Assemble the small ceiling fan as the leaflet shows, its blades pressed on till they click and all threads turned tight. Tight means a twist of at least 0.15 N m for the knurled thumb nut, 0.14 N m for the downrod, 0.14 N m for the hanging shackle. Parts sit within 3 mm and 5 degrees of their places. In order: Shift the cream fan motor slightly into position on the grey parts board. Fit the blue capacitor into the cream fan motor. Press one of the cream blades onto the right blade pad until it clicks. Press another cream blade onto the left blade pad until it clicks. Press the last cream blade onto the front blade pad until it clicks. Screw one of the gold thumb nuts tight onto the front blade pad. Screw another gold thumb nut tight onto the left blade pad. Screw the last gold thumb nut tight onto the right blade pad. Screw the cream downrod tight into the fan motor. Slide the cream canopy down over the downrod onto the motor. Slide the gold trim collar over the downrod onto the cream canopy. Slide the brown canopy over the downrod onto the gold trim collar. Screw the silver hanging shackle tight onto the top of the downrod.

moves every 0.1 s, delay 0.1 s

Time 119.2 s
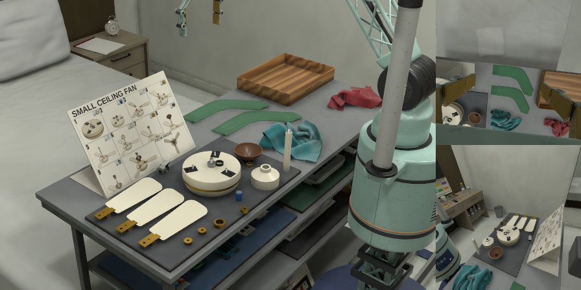C530 R481685779500600500565500576176e562550710

hold
B500498503
B500494513
B500488525
B500482538
B500476549
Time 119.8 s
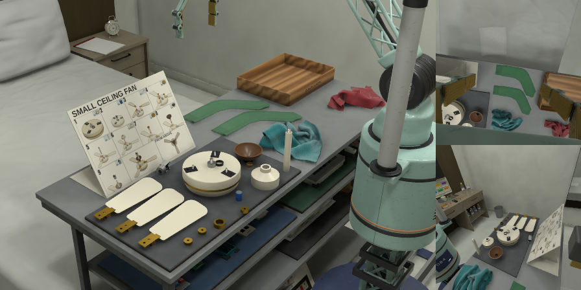C530 R474685771500600500560500580176e560550707

B499471558
B497467565
B495464571
B493463575
B491463575
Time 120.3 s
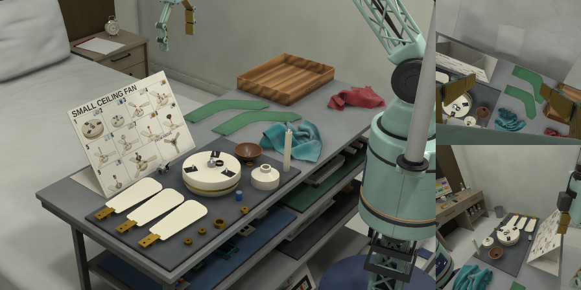C530 R459685737501600500538499593176e558550697

B489464575
B487466572
B486470566
B486474559
B488479549
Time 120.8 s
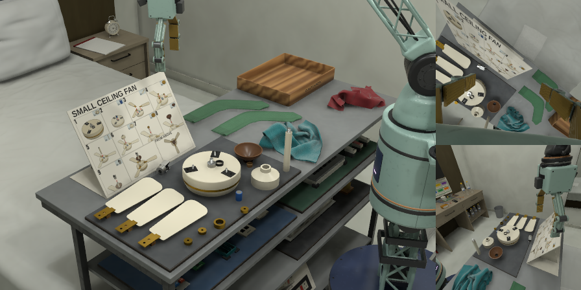C530 R457685697500600501512499599176e563550683

B490484538
B493489527
B496494515
hold
hold
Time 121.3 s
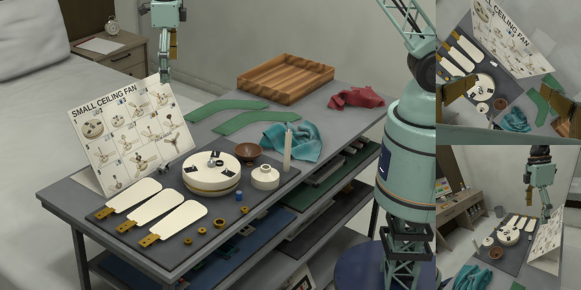C530 R459685682500600501504499600176e566550678

hold
hold
hold
R504503495500499500460
R510507489500497500460
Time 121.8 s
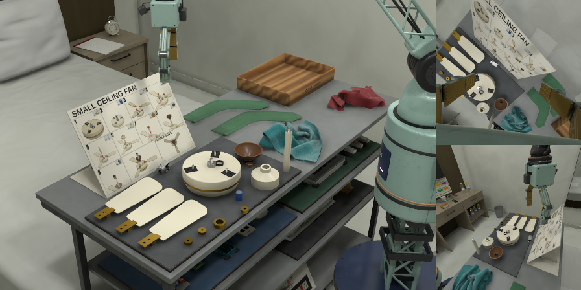C530 R460686682500600500503500600176e566550679

R517512480500495500460
R523518473500494500460
R529524467500493500460
R533528463500491500460
R533532462500490500460
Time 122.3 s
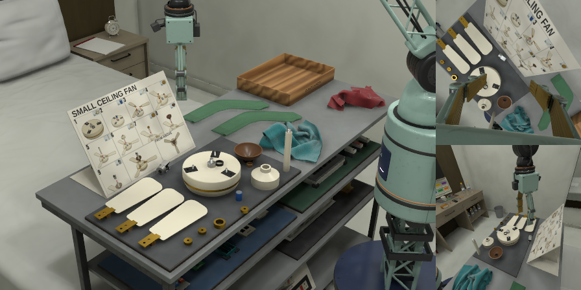C530 R474697667499600501490499600113e571546671

R532535463500491499460
R530537465499491499460
R529539467499490499460
R527540469499491499472
R524539472499492499500
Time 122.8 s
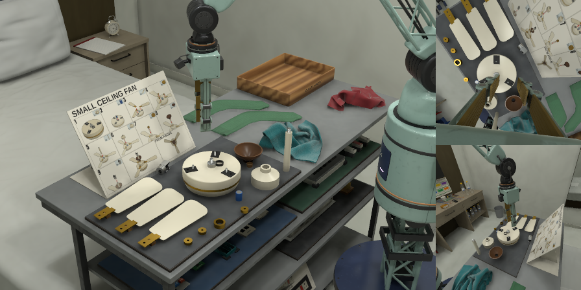C530 R490718648499600502473498596042e570547660

R519534479498494499500
R514526485498496500500
R507517492499498500500
R503510497499499500500
R500504499
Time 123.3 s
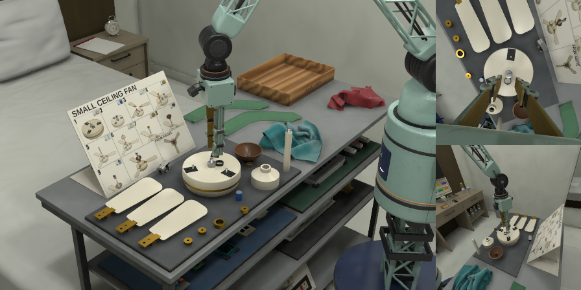C530 R497731641499600501466499594042e566552654

R500501500
R500500500
hold
hold
hold
R501506501
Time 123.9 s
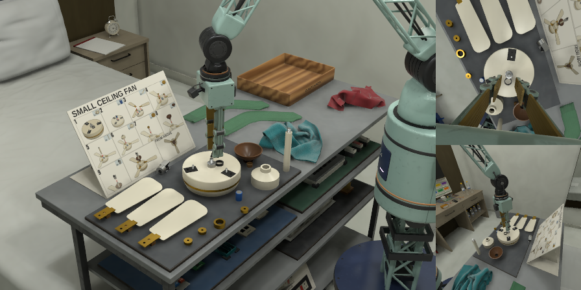C530 R497731641500600500466500594042e566552655

R501513502
R501523502
R501528501
R500522500500499500500
R500510500
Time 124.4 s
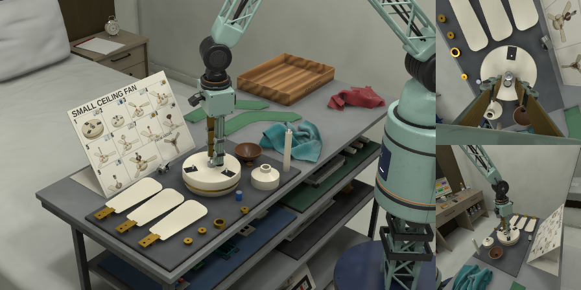C530 R497742642500600500465500594042e559558654

R500502500
hold
hold
hold
R500500500500500500472
hold
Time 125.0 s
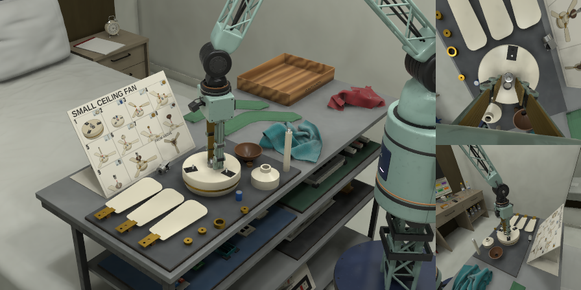C530 R497743642500600500465500594042e559558654

hold
hold
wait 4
R500499500
R500498500
R498498502500498500500
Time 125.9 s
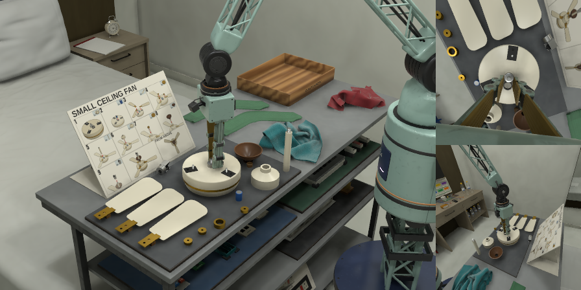C530 R497743642500600500465500594027e559558654

R496497503500496500500
R494497505500494500500
R492497505500493500500
R492498504500494501500
R493498503501495501500
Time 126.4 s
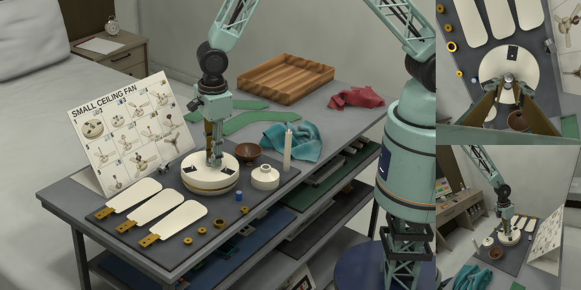C530 R495743644501600500455501589027e557559655

R495499502
hold
R497500500500500501500
hold
hold
R500500500500500500500
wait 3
R500500500500500500513
hold
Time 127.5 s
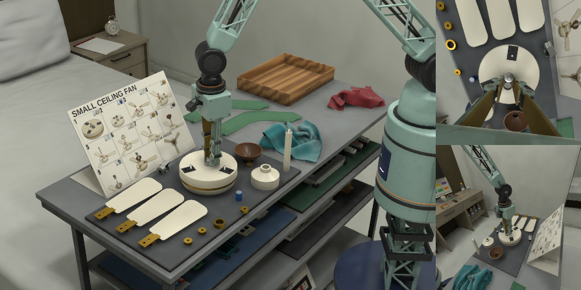C530 R494743644501600500453500588027e557560655

hold
hold
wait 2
R499497500
R498493500500500501500
R499488499
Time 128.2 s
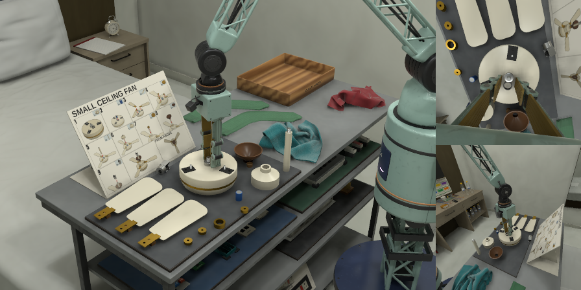C530 R494742644500600500453500588040e558559656

R501484498500501500495
R504481494500506500500
R509482488500512500500
R515487480500519500500
R520492475500525499500
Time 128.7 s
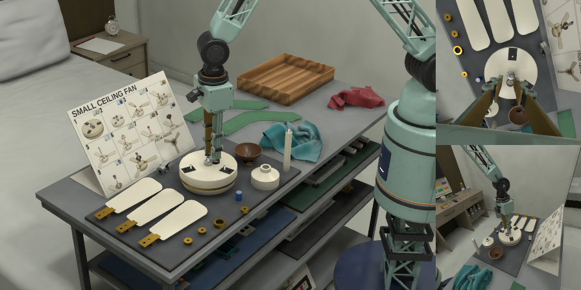C530 R497733640499600500465500594035e565552653

R524499470500530499500
R525504468500532500500
R524510469500532500500
R523515472499530499500
R518521478498523499500
